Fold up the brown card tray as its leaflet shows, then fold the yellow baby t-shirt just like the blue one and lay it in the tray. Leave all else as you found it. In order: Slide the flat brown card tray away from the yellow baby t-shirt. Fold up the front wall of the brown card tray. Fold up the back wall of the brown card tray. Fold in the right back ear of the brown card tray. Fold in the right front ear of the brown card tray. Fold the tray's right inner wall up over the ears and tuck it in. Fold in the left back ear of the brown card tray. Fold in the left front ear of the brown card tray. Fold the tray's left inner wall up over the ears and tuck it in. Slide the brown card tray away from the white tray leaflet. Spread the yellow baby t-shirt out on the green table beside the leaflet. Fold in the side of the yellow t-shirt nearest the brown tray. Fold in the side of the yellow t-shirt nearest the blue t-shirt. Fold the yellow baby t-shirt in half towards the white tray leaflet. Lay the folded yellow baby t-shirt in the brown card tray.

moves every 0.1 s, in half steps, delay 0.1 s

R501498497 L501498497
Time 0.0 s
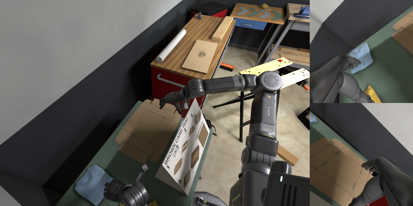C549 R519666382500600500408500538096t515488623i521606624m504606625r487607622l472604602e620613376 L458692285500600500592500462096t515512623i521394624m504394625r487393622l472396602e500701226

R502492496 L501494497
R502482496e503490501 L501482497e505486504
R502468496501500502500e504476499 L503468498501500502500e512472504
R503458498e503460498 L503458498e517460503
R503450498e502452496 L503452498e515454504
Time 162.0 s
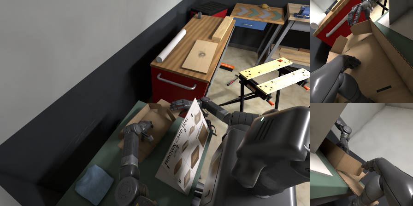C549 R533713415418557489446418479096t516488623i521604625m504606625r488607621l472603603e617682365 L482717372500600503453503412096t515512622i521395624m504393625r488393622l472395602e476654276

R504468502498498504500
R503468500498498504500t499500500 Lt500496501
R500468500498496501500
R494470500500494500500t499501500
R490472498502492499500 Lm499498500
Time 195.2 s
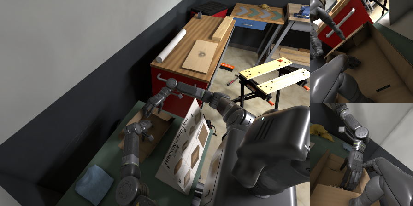C549 R493692394471590467432456442093t516497624i521604625m504606625r488607621l472603603e590663395 L483717373500600504452503412096t516511622i521395624m504394626r488393622l472395602e477654277

L487516474494496500500m501510502
L479506458493492498500
L472498447496490498500
L470490451496490498500t499501500
L470480463499484499500t497503500
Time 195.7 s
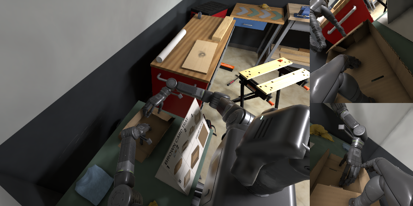C549 R493692395471590467432456442093t517497624i521604625m504606625r488607621l472603603e590663395 L478716364501600502458502409096t518509623i521395624m505402627r488393622l472395602e470655267

L470470475500480500500m500496499
L470468478500478500500m499492498
L472468480500478500500m499491498e474478470
L470470478502478499500e474478470
L469470482502478499500
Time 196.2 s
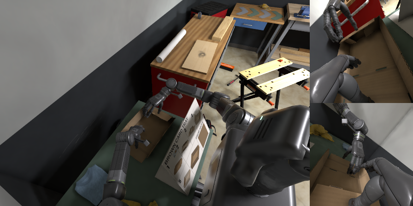C549 R493692395471590467432456442093t517497624i521604625m504606625r488607621l472603603e590663395 L471708358501600503476503403096t515512623i521394624m504394625r488393622l472395602e462650257

L467476499502476499500
Rt495497499 L469486516503474500500
L470490526503472500500
L468490528503472500500
L467490526504472502500
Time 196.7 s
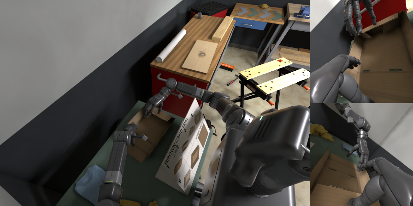C549 R493692395471590467432456442093t517497624i521604625m504606625r488607621l472603603e590663395 L462704362501600505500505400096t515512623i521395624m504394625r488393622l472395602e462648258

Rt494496499 L468492528504472502500
L467498532503474500500
L468504536501476502500
L469510538503476503500
L469510535503478503500
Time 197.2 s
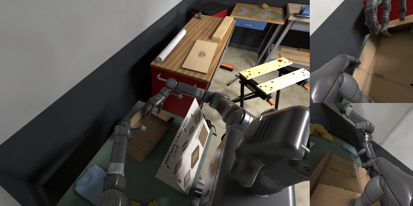C549 R493693395471590467432456442093t512498623i521604625m504606625r488607621l472603603e590663395 L454703372498600508524508403096t515512623i521394624m505396626r488393622l472395602e466647267

Rt499496500 L477508520501486502500
Rt501495500
Rt502495500 L497500497m499497499
Rt504495500
Rt505495499 Lm498496499
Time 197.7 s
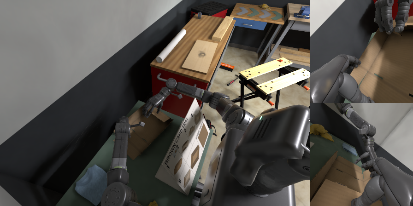C549 R492693395470589467432456442092t511498624i521604625m504606625r488607621l472603603e590663395 L451704374497600508529509405096t515512623i521394624m505396625r488393622l472395602e468648270

Rt506494499
Rt507494499 Lm498495500
Rt507494499 Lm498495500
Rt507495499
L499494498
L499482498
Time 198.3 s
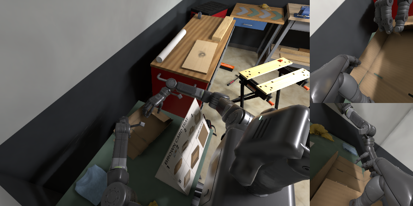C549 R492693395470589467432456441095t515495623i521604625m504606625r488607621l472603603e590663395 L451705374497600508529509405096t515512623i521394624m504393625r488393622l472395602e468648270

Rt505496500 L502474499
L502472499m500499499
L503478497m501502500
L503486497m501503500
hold
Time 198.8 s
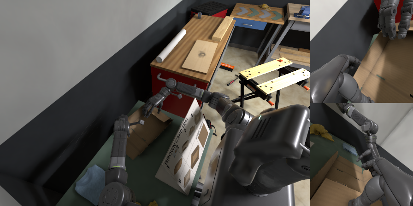C549 R492693395470589467432456441096t517494624i521604625m504606625r488607621l472603603e590663395 L451699375497600508529508405096t515512623i521394624m503392625r488393622l472395602e467645269

hold
Rt504497499
Rt503497499
hold
hold
hold
hold
hold
hold
Rt503497499
hold
Rt502498500
Rt502498500
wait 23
L491500514503502500500
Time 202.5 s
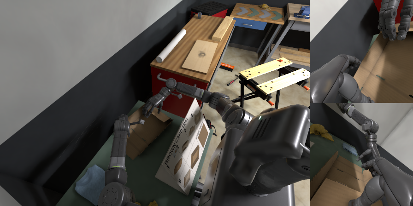C549 R492693395470589467432456441096t516494623i521604625m504606625r488607621l472603603e590663395 L451699375497600508529508405096t515512623i521394624m504393625r488393622l472395602e467645269

L481502530504506499500
L479504540506510500500
L479506537506510500500
L486518520
L495530504
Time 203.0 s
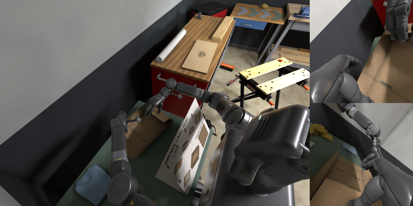C549 R492693395470589467432456441096t516494623i521604625m504606625r488607621l472603603e590663395 L447701383498599511523511403096t515512623i521394624m504394625r488393622l472395602e475645280

L500538497
L502536496
L505520496501500502500
L509506492
L509498489
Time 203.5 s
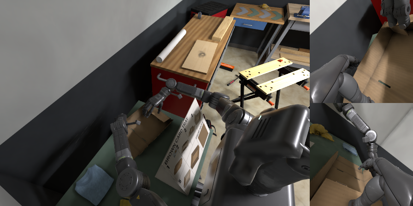C549 R492693395470589467432456441096t516494623i521604625m504606625r488607621l472603603e590663395 L447709383498599512523512403096t515512623i521394624m504394625r488393622l472395602e478648281

L508498488e485498486
L509498489
L511498491
L512498489
L512498489
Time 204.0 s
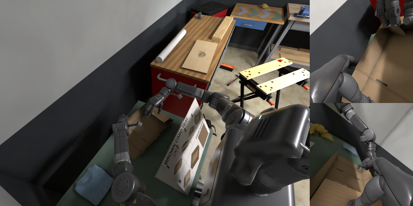C549 R492693395470589466432456442096t518494623i521604625m504606625r488607621l472603603e590663395 L449709381497599512524512404096t515512623i520393623m504394625r488393622l472395602e474649277

L511498491
L511498491
Li502503501
Rt499499500 Li502505501
Rt498499500 Li502506502
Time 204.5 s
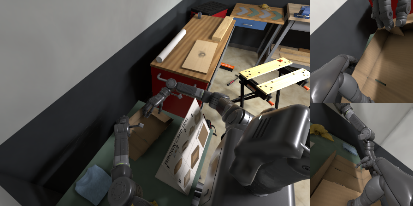C549 R492693395470589466432456442096t519492623i521604625m504606625r488607621l472603603e590663395 L450709379498599512524512404096t515512623i520393623m504394625r488393622l472395602e472649275

L503498497i502507502
Li502510503
Rt497500500 Li502510503
hold
Li502507502
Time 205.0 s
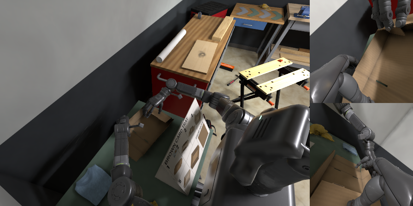C549 R493693395471589466432456442096t519492623i521604625m504606625r488607621l472603603e590663395 L451709379498599512524512404096t515512623i521402626m504394625r488393622l472395602e472649274

Rt496500500
Li501506501
Li500498500
Rt496500500 Li500495499
Li500494498
hold
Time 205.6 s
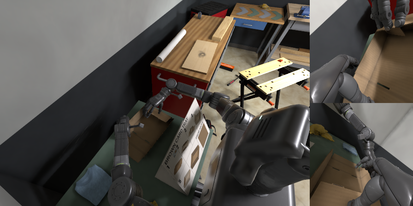C549 R493693395471589466432456442096t518492623i521604625m504606625r488607621l472603603e590663395 L451709379498599512523512404096t515512623i522402626m504394625r488393622l472395602e472649275

Rt495500499 Li499494498
Li499494499
hold
hold
Rt495501500
